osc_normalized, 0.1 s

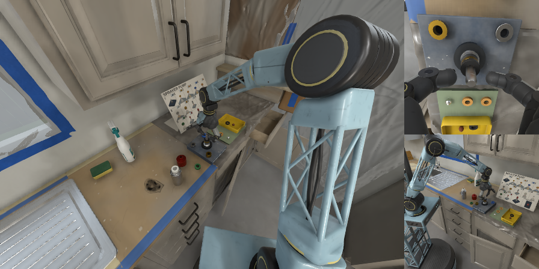R 627 291 1028, 1 4 -100, 50 86 4, 42, tips 0 -34 158, 30 124 157, 0 31 160, -30 124 157. Base. Head 10 44. Camera 21 217 1640, 71 12 -70, 17 -99 0

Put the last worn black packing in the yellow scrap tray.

[0.000, 0.000, -0.045, 0.000, 0.000, 0.000, 0.47, 0.000, 0.012, 0.000, 0.000, 0.000, 0.000, 0.000, -0.007, 0.000, 0.000, 0.000, 0.000, 0.000, 0.000, 0.000, 0.000, 0.000]
